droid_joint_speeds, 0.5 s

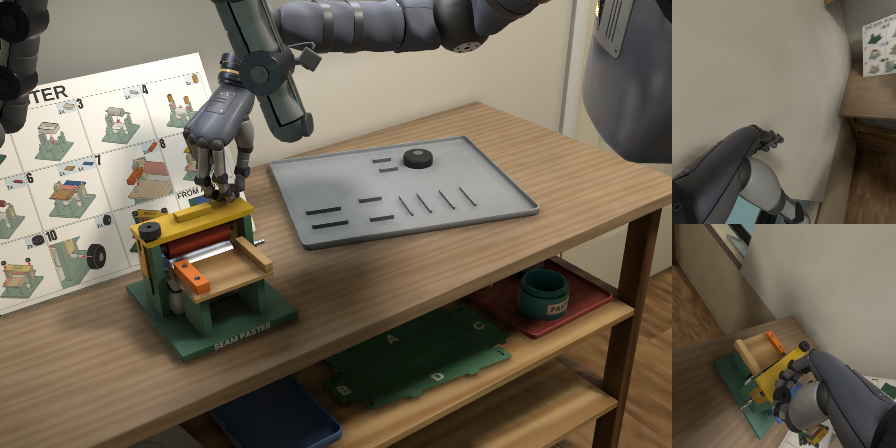R joints 39 41 -41 87 76 -67 -39, 557 -199 149, -1 0 -100, 44 90 0, 17, tips 15 31 124, 23 61 125, 6 64 125, -10 40 59, -21 39 53. L joints 10 83 36 112 87 -101 18, 397 464 514, 0 0 -100, -100 0 0, 96, tips 15 12 123, 21 -106 124, 4 -106 125, -13 -107 122, -28 -104 102. Torso joints 811. Base. Camera 282 738 619, 12 -87 -48, -99 -12 -4

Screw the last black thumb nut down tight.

[-0.16, 0.05, 0.04, 0.32, -0.60, 0.17, 1.01, 0.98, 0.002, 0.008, -0.006, -0.001, -0.003, -0.002, 0.001, -0.007, -0.003, 0.000, 0.000, 0.000, -0.001, 0.002, -0.003, 0.00, 0.00, 0.00, 0.00, 0.00, 0.00, 0.00, 0.00, 0.000, 0.000, 0.000, 0.000, 0.000, 0.000, 0.000, 0.000, 0.000, 0.000, 0.000, 0.000, 0.000, 0.000, 0.000, 0.000, 0.000, 0.000, 0.000]
